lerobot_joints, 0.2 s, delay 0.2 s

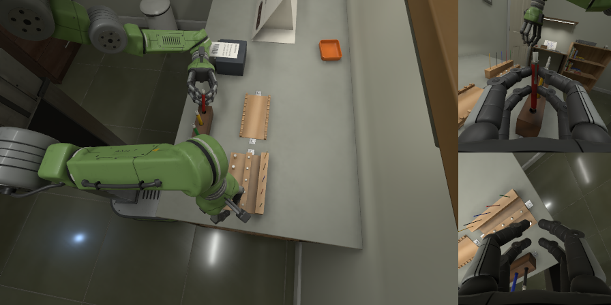R joints 0 -24 96 29 136 116 -91, 520 -218 162, 11 -8 -99, -62 -79 0, 12, tips 18 -15 146, 18 14 147, -18 14 147, -18 -14 147. L joints 30 -17 56 28 135 -140 38, 424 124 130, 16 -99 -1, -97 -16 16, 6, tips 18 11 146, 18 -11 146, -18 -11 146, -18 11 147. Torso joints 772. Base. Camera 561 -295 716, -7 37 -93, 100 6 -5
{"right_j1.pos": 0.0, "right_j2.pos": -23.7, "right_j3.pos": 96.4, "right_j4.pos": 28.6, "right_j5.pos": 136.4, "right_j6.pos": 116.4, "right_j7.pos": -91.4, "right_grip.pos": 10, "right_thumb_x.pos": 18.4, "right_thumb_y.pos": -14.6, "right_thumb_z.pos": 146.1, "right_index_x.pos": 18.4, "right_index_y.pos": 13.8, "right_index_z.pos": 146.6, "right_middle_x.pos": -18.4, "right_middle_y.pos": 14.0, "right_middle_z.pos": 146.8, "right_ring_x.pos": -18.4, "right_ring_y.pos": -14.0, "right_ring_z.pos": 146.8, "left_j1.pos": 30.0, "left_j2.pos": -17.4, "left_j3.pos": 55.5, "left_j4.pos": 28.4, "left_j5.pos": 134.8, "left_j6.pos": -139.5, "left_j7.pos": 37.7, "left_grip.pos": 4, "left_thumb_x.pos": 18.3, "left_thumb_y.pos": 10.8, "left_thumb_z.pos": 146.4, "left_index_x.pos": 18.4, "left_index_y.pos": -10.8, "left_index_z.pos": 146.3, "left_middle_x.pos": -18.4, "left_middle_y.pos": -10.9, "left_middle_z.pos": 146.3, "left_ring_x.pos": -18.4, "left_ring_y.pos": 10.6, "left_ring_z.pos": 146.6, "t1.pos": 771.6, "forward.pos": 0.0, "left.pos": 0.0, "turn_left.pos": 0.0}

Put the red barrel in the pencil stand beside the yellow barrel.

{"right_j1.pos": 0.0, "right_j2.pos": -23.8, "right_j3.pos": 96.5, "right_j4.pos": 28.6, "right_j5.pos": 136.4, "right_j6.pos": 116.4, "right_j7.pos": -91.4, "right_grip.pos": 10, "right_thumb_x.pos": 18.4, "right_thumb_y.pos": -14.5, "right_thumb_z.pos": 146.1, "right_index_x.pos": 18.4, "right_index_y.pos": 14.2, "right_index_z.pos": 146.9, "right_middle_x.pos": -18.4, "right_middle_y.pos": 13.7, "right_middle_z.pos": 146.9, "right_ring_x.pos": -18.4, "right_ring_y.pos": -13.7, "right_ring_z.pos": 146.9, "left_j1.pos": 30.2, "left_j2.pos": -15.5, "left_j3.pos": 52.6, "left_j4.pos": 27.4, "left_j5.pos": 133.5, "left_j6.pos": -138.9, "left_j7.pos": 35.1, "left_grip.pos": 0, "left_thumb_x.pos": 18.3, "left_thumb_y.pos": 0.3, "left_thumb_z.pos": 141.0, "left_index_x.pos": 18.4, "left_index_y.pos": 4.7, "left_index_z.pos": 139.1, "left_middle_x.pos": -18.4, "left_middle_y.pos": 4.8, "left_middle_z.pos": 138.6, "left_ring_x.pos": -18.4, "left_ring_y.pos": -6.0, "left_ring_z.pos": 138.6, "t1.pos": 771.5, "forward.pos": 0.1, "left.pos": 0.1, "turn_left.pos": 0.0}
